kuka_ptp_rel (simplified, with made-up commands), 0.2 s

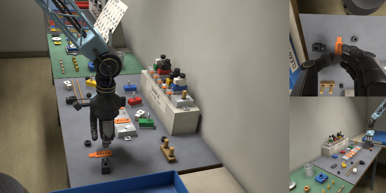R joints 83 46 33 108 -39 39 -91, 404 -537 75, 0 0 -100, 41 91 0, 19, tips 0 -22 176, 30 20 178, 0 20 178, -30 20 178. Torso joints 529. Camera -73 -1199 681, 62 63 -47, 74 -66 9

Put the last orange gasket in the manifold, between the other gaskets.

PTP_REL {A1 -1.03, A2 0.97, A3 -1.25, A4 0.54, A5 -0.97, A6 -1.68, A7 1.14}
GRIP(18.7)
